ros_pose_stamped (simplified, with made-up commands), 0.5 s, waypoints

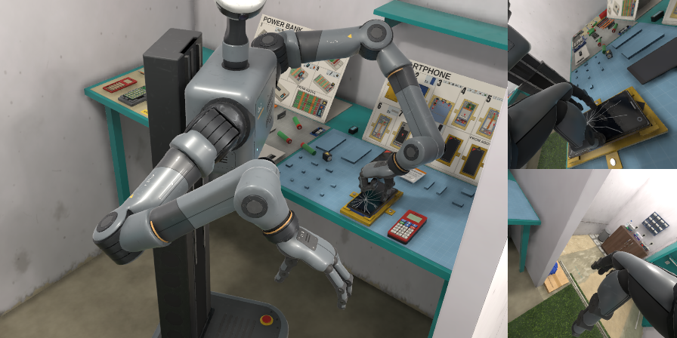R 353 -493 254, 0 0 -100, 100 0 0, 96, tips 17 -13 122, 29 106 123, 6 107 125, -18 107 121. L 443 113 40, -1 0 -100, 95 -30 -1, 31, tips 16 -14 124, 26 -79 125, 6 -45 63, -14 -43 56. Base. Camera 424 -1248 1026, -20 80 -57, 97 25 2
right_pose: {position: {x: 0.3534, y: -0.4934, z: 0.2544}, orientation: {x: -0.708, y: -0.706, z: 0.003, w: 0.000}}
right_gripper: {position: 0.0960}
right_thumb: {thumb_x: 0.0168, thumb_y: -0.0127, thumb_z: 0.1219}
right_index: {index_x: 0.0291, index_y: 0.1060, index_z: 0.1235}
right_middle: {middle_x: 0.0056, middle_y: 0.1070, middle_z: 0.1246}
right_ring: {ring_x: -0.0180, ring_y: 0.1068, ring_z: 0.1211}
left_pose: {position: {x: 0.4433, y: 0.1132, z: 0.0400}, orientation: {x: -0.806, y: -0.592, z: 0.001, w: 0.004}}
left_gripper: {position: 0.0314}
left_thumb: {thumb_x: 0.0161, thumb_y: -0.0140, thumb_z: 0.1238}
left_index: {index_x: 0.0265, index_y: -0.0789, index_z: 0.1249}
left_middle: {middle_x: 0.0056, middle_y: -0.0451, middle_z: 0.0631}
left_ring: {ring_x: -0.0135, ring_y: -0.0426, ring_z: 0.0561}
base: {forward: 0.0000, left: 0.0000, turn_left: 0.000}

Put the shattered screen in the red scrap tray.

right_pose: {position: {x: 0.3535, y: -0.4938, z: 0.2543}, orientation: {x: -0.708, y: -0.707, z: 0.002, w: 0.000}}
left_pose: {position: {x: 0.4435, y: 0.1130, z: 0.0447}, orientation: {x: -0.808, y: -0.589, z: 0.004, w: 0.002}}
left_gripper: {position: 0.0169}
left_thumb: {thumb_x: 0.0192, thumb_y: -0.0410, thumb_z: 0.1178}
left_index: {index_x: 0.0245, index_y: -0.0529, index_z: 0.1189}
left_middle: {middle_x: 0.0056, middle_y: -0.0449, middle_z: 0.0628}
left_ring: {ring_x: -0.0134, ring_y: -0.0423, ring_z: 0.0564}
base: {forward: 0.0001, left: 0.0000, turn_left: -0.001}
